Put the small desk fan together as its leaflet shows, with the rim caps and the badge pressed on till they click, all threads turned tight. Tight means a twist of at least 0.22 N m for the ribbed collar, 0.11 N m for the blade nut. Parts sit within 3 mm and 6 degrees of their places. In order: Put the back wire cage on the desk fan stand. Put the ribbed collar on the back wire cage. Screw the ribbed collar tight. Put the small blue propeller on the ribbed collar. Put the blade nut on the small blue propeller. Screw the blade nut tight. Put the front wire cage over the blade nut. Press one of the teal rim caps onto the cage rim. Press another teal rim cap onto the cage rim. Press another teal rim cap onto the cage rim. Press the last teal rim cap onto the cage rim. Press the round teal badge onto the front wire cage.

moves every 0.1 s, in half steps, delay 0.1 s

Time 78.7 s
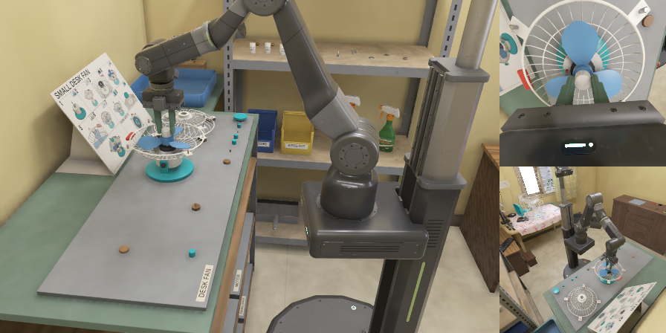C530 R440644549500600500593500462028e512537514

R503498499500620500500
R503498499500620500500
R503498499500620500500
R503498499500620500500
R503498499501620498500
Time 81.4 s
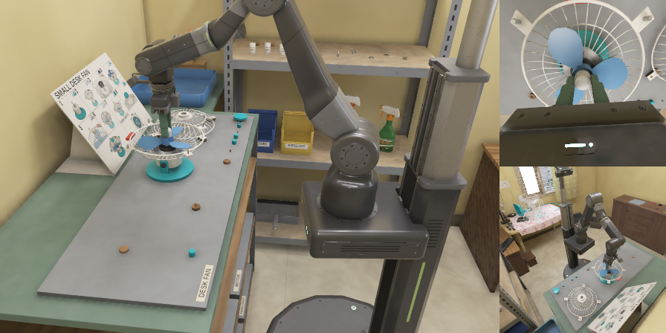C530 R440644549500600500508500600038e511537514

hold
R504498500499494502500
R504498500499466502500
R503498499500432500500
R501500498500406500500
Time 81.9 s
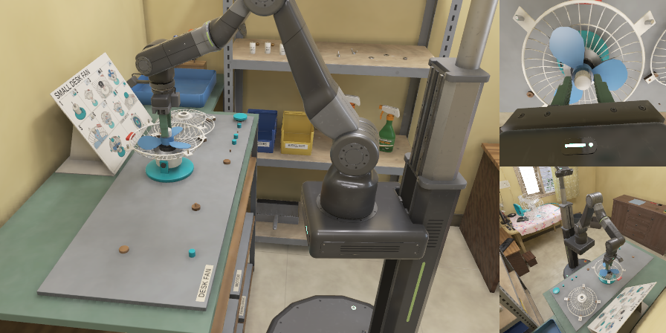C530 R440644549500600500490500600038e512537514

R501500498500390500500
R503498499500384500500
R503498499500382500500
R503498499500380500500
R503498499500380500500
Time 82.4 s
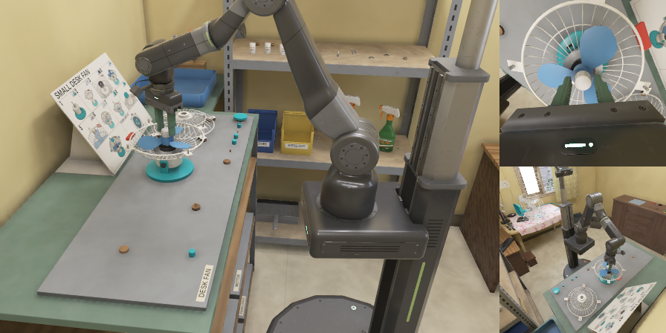C530 R440644549500600500415500553038e511537514

R503498499500382500500
R503498499500386500500
R501498498500396500500
R501498498500414500462
R503498499500450500500
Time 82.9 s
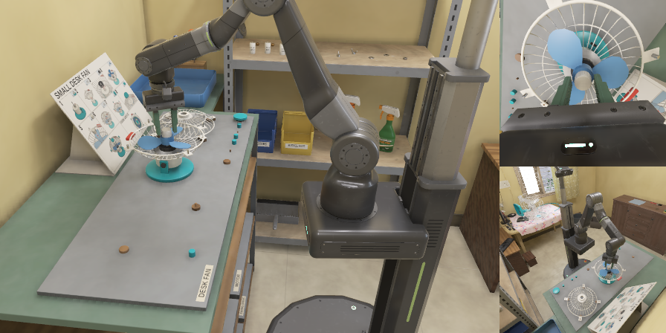C530 R440644549500600500416500446038e511537514

R502498501500482500500
hold
hold
hold
R503500499500506500500
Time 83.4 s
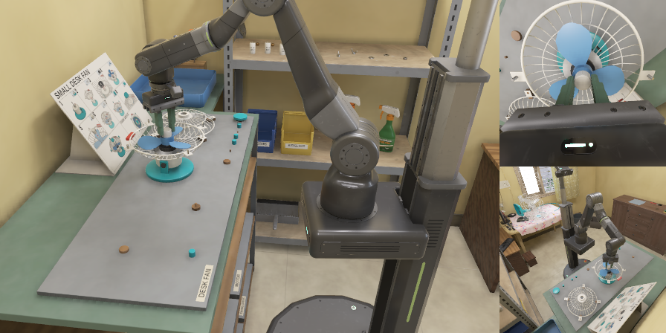C530 R440644549500600500425500434028e511537514

R503500499500530500500
R503500499500558500500
R503500499500582500500
R503502499500596500500
R503502499500602500500
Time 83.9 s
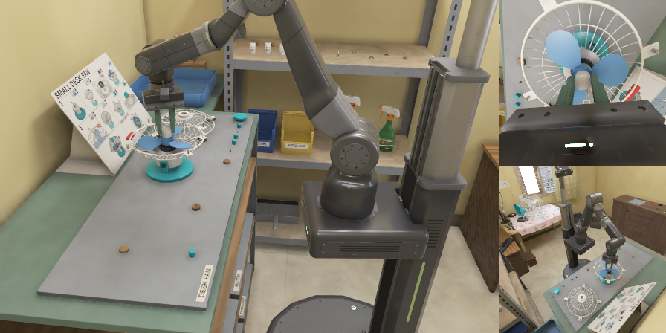C530 R440644549500600500401500485028e511537514

R503502499500604500500
R503504499500604500500
R503504499500600500500
R503504499500590500500
R503504499500578500500
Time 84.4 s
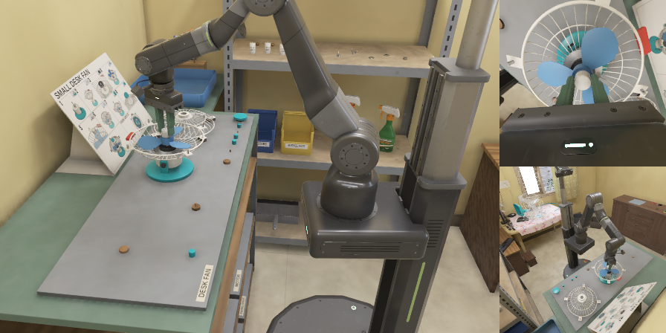C530 R440644549500600500428500569028e511537514

R503504499500558500500
R503504499500544500500
R503504499500544500500
R503504499500548500500
R503504499500544500500
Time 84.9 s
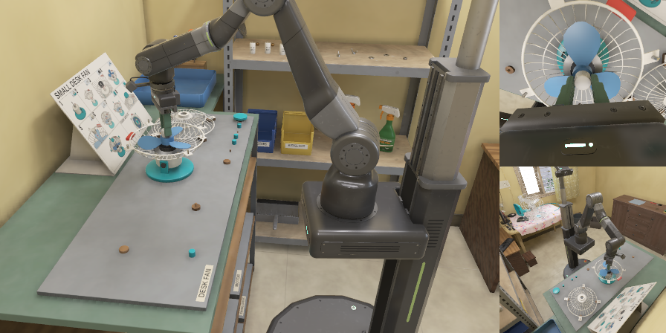C530 R440644549500600500467500594028e511537514

R503504499500536500500
R503504499500522500500
hold
hold
R503504499500500500510
hold
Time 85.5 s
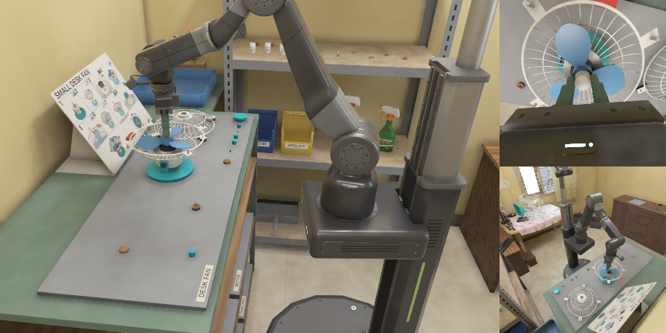C530 R440644549500600500484500599028e511537514

hold
hold
R503496499500496500500
R503496499500476500500
R503496499500450500500
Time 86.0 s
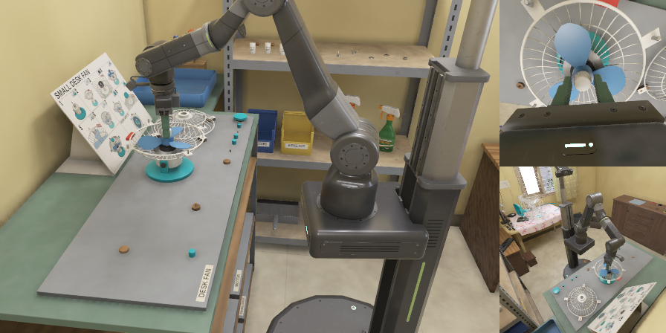C530 R440645549500600500481500598038e511537514

R501496498500428500500
R501496498500418500500
R503496499500424500500
R503496499500438500462
R503498499500462500500
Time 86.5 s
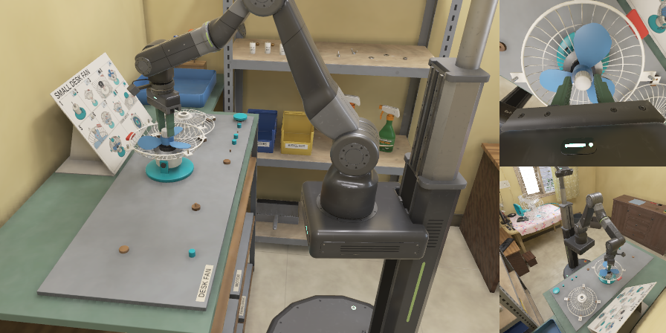C530 R440644549500600500430500571038e511537514

hold
hold
hold
hold
R503498499500504500500
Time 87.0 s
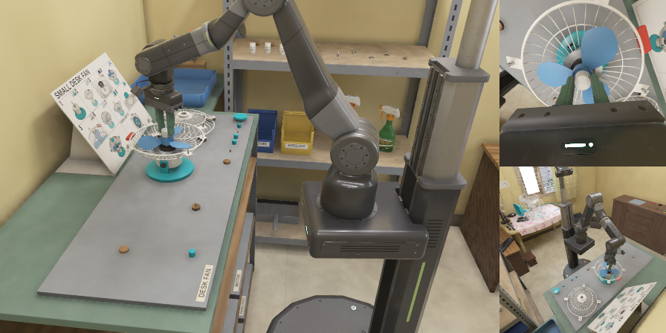C530 R440644549500600500419500558028e511537514

R503500499500520500500
R503502499500536500500
R503502499500538500500
R503502499500530500500
R503502499500526500500
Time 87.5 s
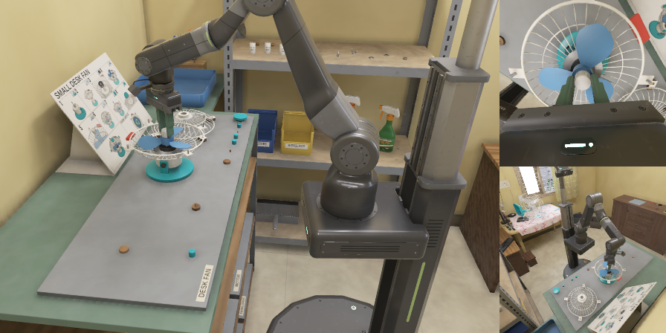C530 R440644549500600500433500574028e511537514

R503502499500524500500
R503502499500518500500
hold
hold
R503500499
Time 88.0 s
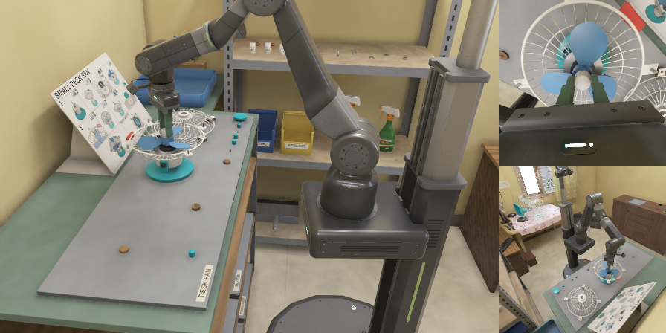C530 R440644549500600500443500582028e511537514

R501498498500502500510
hold
hold
hold
R503494499
R504474502
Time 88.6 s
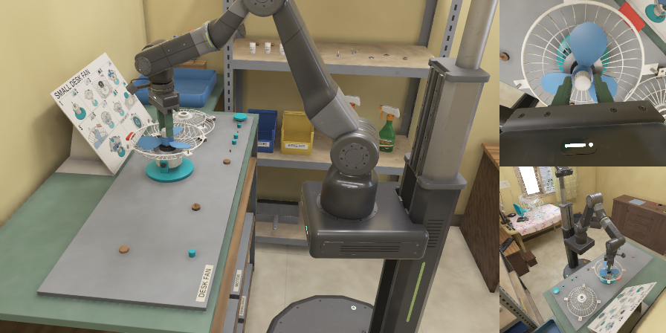C530 R440644549500600500444500583038e511537514

R504456506
R504454528502504501500
R503466555500508500500
R503486590500512500500
R504502614500514500519
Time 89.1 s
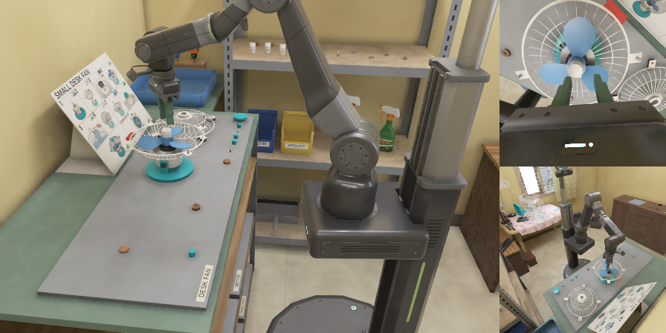C530 R441635557500600500447500585038e513537519

R506514624500518500500
R506520624500520500500
R507524622502518501500
R506528620502518501500
R506530620502518501500
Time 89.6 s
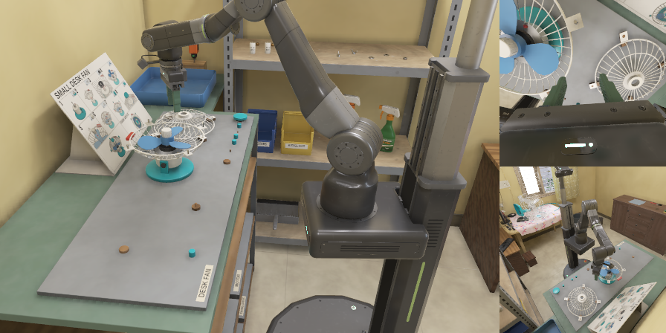C530 R442640587500600499460501592057e508545533

R505532617502516501500
R504532610502512501500
R505532597500508500500
R506528574
R505524550
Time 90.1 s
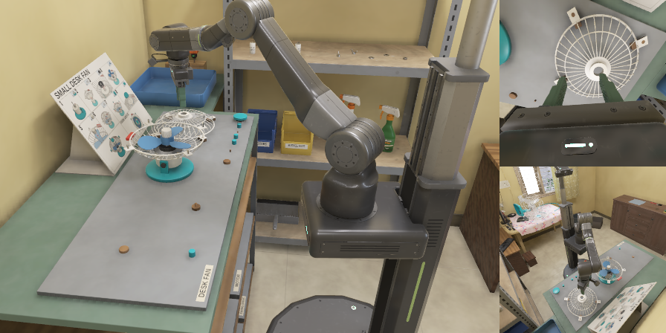C530 R443649620500600499473501596057e501565554

R501512522
R502504505502500501500
hold
hold
hold
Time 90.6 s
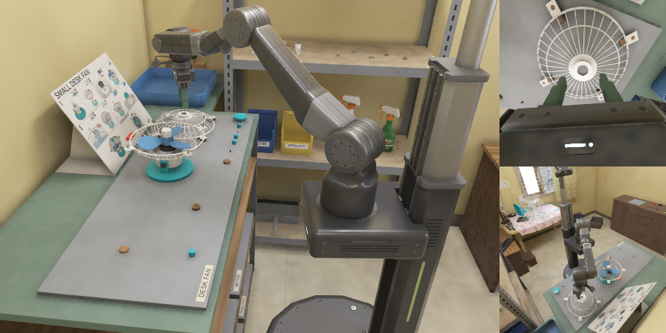C530 R443652625500600500473500596057e500567556

R501498498
R501506498
R501520498
R501532498
R502536496
R502534496
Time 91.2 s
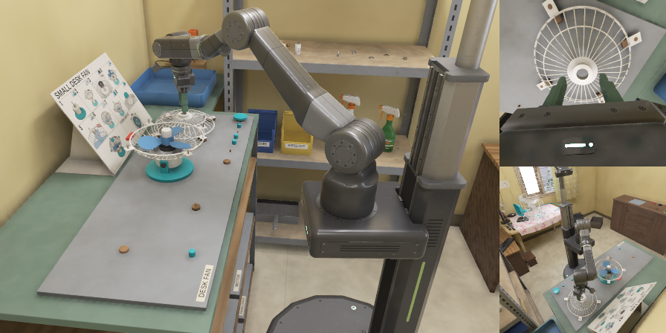C530 R443657625500600500472500596057e499569557

R501530498
R501520498
R501510498
hold
hold
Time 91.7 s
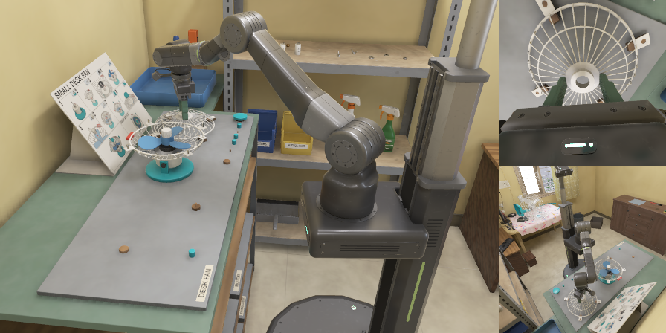C530 R442663625500600500472500596057e498571558

R503496497500500500460
R503496497500500500460
R501498498500500500460
R501498498
R503498499500500500463
hold
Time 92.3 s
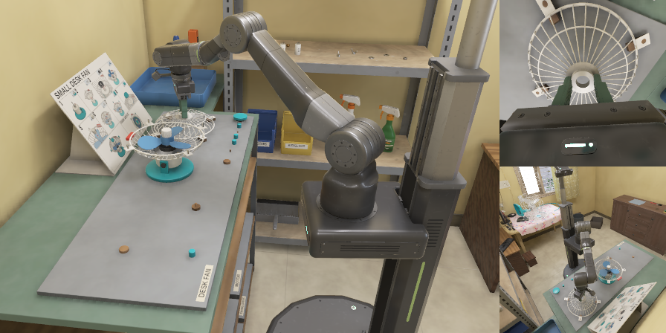C530 R442663625500600500472500596037e498571558

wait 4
R502470496
R501438492
R500410478
R502400464
R502402444
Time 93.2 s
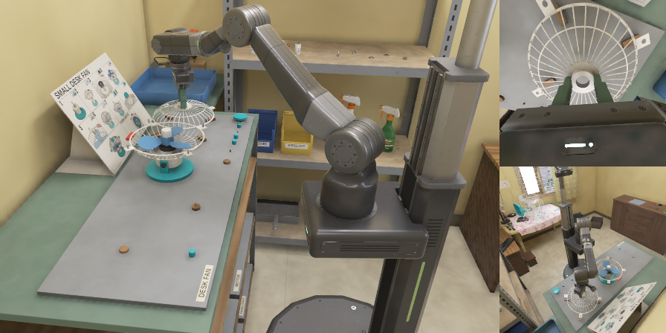C530 R442647621500600500472500596037e501563553

R500414426500502500500
R499430409
R501442400500502500500
R500454396
R500462392498502499500
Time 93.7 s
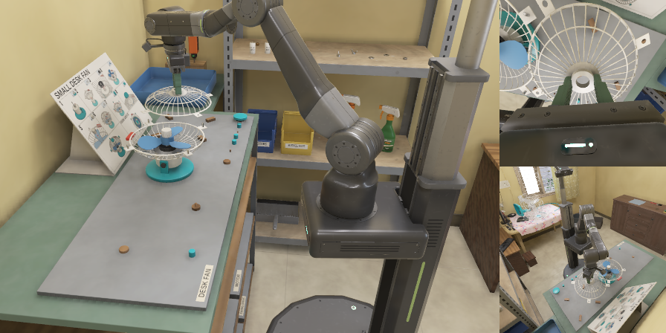C530 R442630597500600500474500597037e508546537

R499472389
R498478386500502500500
R498484386
R500490385
R500500387498502499500
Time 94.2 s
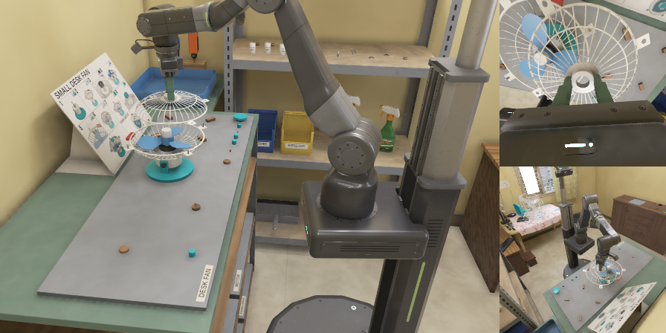C530 R441625571500600500475500597037e514538524

R501508394
R499516419
R501518446
R502514475
hold
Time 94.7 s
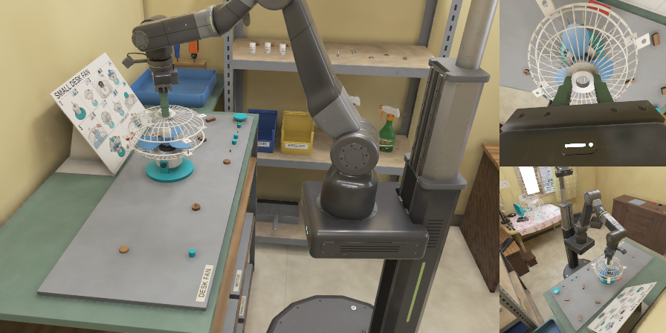C530 R440629549501600500476501597037e517534513

hold
hold
R503510499
R503522499
R503524499
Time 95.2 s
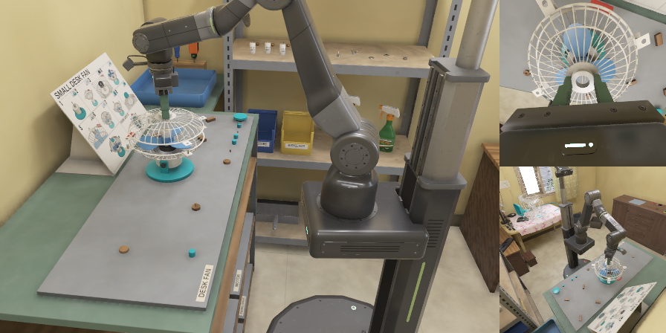C530 R441632549501600499476501597037e516534513

R503518499
R503514499
R503512499
R501512498
R501512498
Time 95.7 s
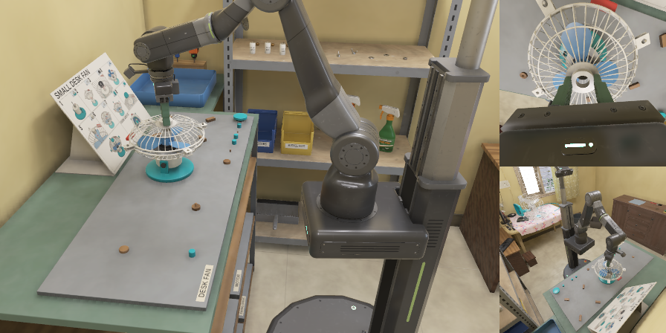C530 R441636549501600499476501597037e515535513

hold
hold
hold
R503500499500500500514
hold
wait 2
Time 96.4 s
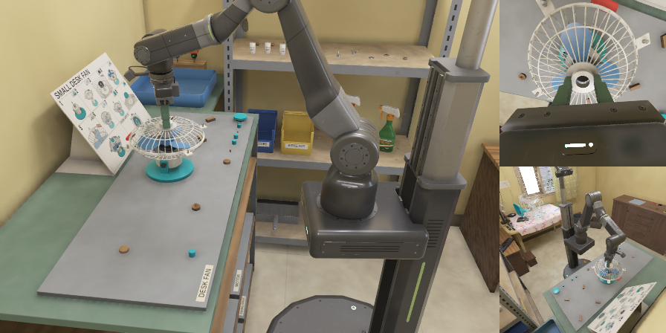C530 R441637549501600500476501597038e514535514

hold
hold
R502494501
R504478502
R508462506
R521462522
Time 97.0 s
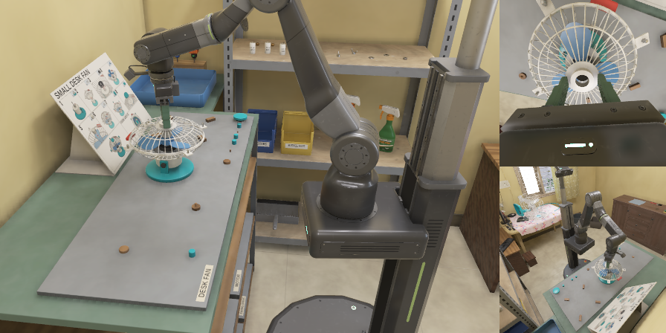C530 R441636549501600499476501597051e515535514

R539474540500498500500
R558494563500492500500
R570510577502488501500
R577522586502484501500
R580530588500482500482
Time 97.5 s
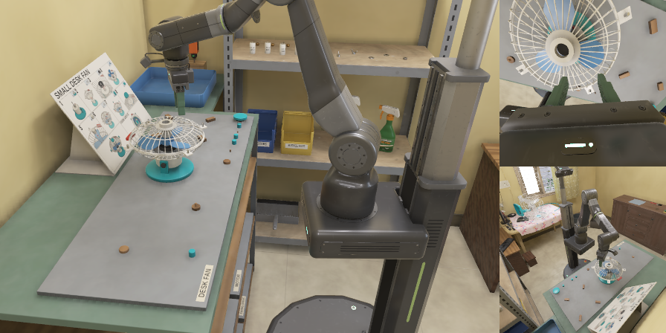C530 R452632562500600500471500596051e522532518

R580538588500480500500
R579542585500478500500
R577546584502478501500
R575552584503478499500
R574558581503480499500
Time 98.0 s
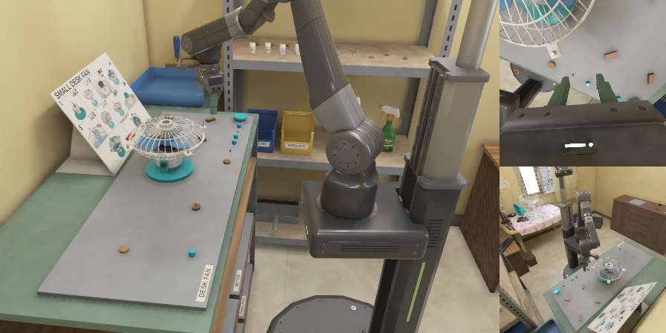C530 R475644588500600499452500588033e526534532

R570564575500482500500
R558570563500486500500
R546572550502490501500
R529562529
R516548513
